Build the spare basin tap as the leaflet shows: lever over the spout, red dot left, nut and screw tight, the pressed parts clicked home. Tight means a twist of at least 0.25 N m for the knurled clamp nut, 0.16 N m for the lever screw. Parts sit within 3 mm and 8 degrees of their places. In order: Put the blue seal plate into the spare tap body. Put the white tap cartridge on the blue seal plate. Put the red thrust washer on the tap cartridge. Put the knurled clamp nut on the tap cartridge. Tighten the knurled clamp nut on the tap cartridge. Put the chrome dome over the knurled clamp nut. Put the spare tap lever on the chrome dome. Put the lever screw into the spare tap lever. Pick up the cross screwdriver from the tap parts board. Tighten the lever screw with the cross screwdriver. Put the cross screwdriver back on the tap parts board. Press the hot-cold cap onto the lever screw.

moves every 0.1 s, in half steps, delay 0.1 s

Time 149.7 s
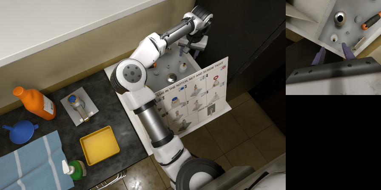C568 R548687373500600500404500529054e489614307

hold
hold
R499500502
hold
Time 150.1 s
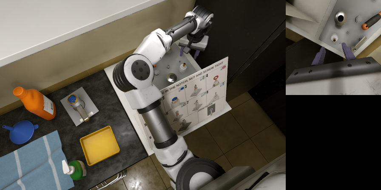C568 R548686373500600500404500529054e490610306

hold
R499524502500508500500e488528509
R498550503500514500500e477562518
R496566505500520500500e472584521
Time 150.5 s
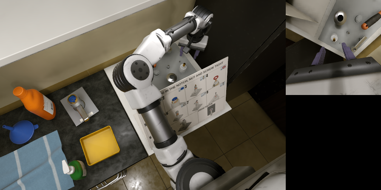C568 R548690373500600500406500533054e488617308

R495570506503522500500e476586519
R498572506503516500500
R499570504500508500500
R500562503
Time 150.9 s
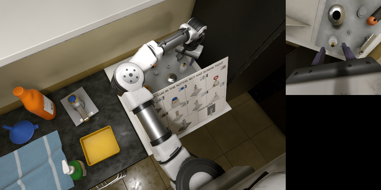C568 R547705375500600500411500545054e485632312

R500552500
R500530500
hold
hold
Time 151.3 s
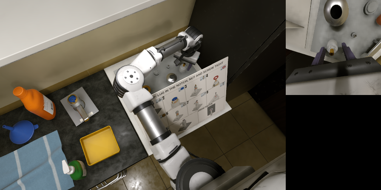C568 R547714375500600500411500546054e485636313

hold
R500500500500500500460
R500500500500500500460
R501500498500500500460
hold
R500500500
R500500500500500500460
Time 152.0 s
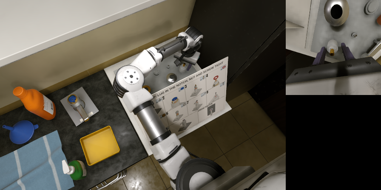C568 R547714375500600500411500546036e485636313

R500500500500500500490
R500500500500500500490
R500500500500500500490
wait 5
R500474500e501478496
R497444500500494500500e500466493
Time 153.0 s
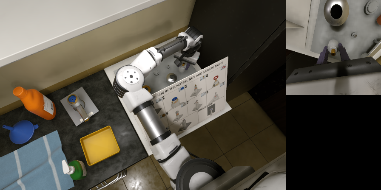C568 R547712375500600500411500545034e485634313

R491416498500466500500e496450485
R480404493500436500500e489440474
R450420480499416502500e463462460
R421450469497406500500e442480447
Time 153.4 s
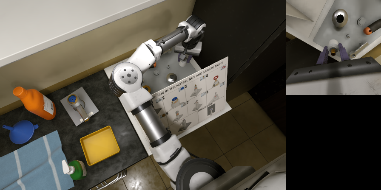C568 R542694373500600501400500506034e481624307

R400474463497400500500e426502438
R394484461499400502500
R397490461499400502500e435502430
R400490461497400500500e441506429
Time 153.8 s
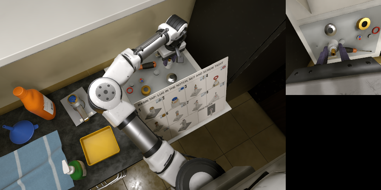C568 R520690364500600501423500436034e466624292

R401492462497402500500e451496429
R403492463497402500500e457496431
R407490464499400502500e460506433
R407490464499400502500e467498433
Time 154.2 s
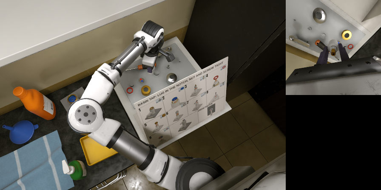C568 R500688355500600500487500401034e456624277

R406492465497402500500e476484435
R409490465497402500500e473502435
R409492465497400500500
R407492464497400500500
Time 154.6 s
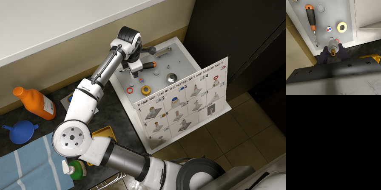C568 R480686348500600500558500418034e450624263

R407490464499402502500
R407490464500402500500e486506445
R405492464498400499500
R403492463497400500500
